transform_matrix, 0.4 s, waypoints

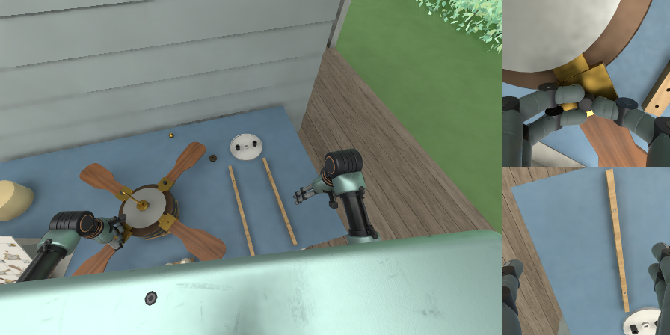R 357 -271 246, 0 0 -100, 0 100 0, 126, tips 0 -75 146, 12 74 147, -12 74 147. L 324 472 140, 8 4 -100, -90 -42 -9, 5, tips 0 13 130, 12 -10 131, -12 -6 130. Base. Camera 117 -7 917, 50 -5 -86, -10 -99 0
right matrix: -1.000 0.000 -0.001 0.357 0.000 1.000 0.001 -0.271 0.001 0.001 -1.000 0.246; gripper: 0.126; thumb: 0.000 -0.075 0.146; index: 0.012 0.074 0.147; middle: -0.012 0.074 0.147
left matrix: 0.424 -0.902 0.080 0.324 -0.906 -0.422 0.037 0.472 0.000 -0.089 -0.996 0.140; gripper: 0.005; thumb: 0.000 0.013 0.130; index: 0.012 -0.010 0.131; middle: -0.012 -0.006 0.130
base: 0.000 0.000 0.000

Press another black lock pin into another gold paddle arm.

right matrix: -1.000 -0.001 -0.001 0.358 -0.001 1.000 0.001 -0.270 0.001 0.001 -1.000 0.247
left matrix: 0.418 -0.905 0.080 0.324 -0.909 -0.416 0.035 0.472 0.002 -0.088 -0.996 0.132; gripper: 0.000; thumb: 0.000 -0.006 0.116; index: 0.012 0.008 0.120; middle: -0.012 0.008 0.120
base: 0.000 0.000 0.001
